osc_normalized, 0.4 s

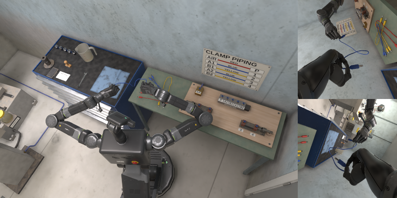R 434 -120 326, 92 20 -34, -24 97 -8, 0, tips 18 38 108, 19 52 109, 6 45 63, -11 43 56, -22 42 51. L 435 112 296, 93 -17 -33, 11 98 -18, 0, tips 17 -38 107, 19 -51 108, 7 -45 62, -10 -43 56, -22 -42 51. Base. Camera -347 -411 1594, 45 18 -87, 7 -98 -16

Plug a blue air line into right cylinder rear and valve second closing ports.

[-0.046, 0.005, -0.060, -0.008, -0.033, 0.026, 1.00, 0.000, 0.000, 0.000, 0.000, 0.000, 0.000, -0.001, -0.003, 0.023, 0.001, -0.010, 0.017, 0.004, -0.007, 0.016, -0.060, 0.100, 0.078, -0.018, -0.020, 0.046, 0.99, 0.000, 0.000, 0.000, 0.001, 0.001, -0.006, 0.000, 0.000, 0.000, 0.000, 0.000, 0.000, 0.000, 0.000, 0.000, 0.000, 0.000, 0.000]
